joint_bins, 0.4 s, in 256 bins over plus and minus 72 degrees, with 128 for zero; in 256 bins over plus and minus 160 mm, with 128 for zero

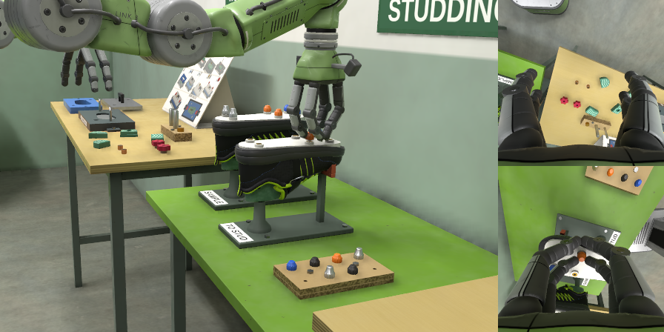R joints 8 23 46 42 124 144 -61, 613 -268 965, 1 1 -100, -100 6 0, 0, tips 18 -6 146, 18 7 146, -18 13 146, -18 -11 146. L joints 21 -10 84 44 105 165 -6, 484 351 1005, 0 0 -100, 0 100 0, 126, tips 18 74 147, 18 -74 147, -18 -74 147, -18 74 147. Torso joints 735. Base. Camera -194 -936 1159, 67 70 -24, 73 -69 2

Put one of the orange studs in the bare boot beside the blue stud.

127 125 121 145 116 143 203 0 128 128 128 128 128 128 128 128 128 128 128 128 128 128 128 128 128 128 128 255 128 128 128 128 128 128 128 128 128 128 128 128 128 128 128 128
